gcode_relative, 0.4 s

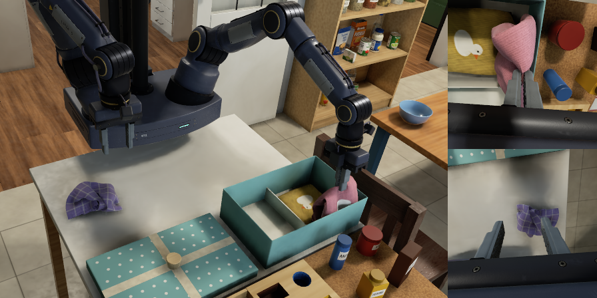R 382 -240 272, 0 0 -100, -1 -100 0, 50. L 657 282 167, 14 1 -99, 99 3 14, 3. Base. Camera 1258 -562 945, -66 48 -58, 53 84 10

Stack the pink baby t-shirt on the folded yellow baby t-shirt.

T2 G91 G1 X-20.0 Y-0.8 Z-7.6 A-0.1 B0.8 C-0.1 S2.9
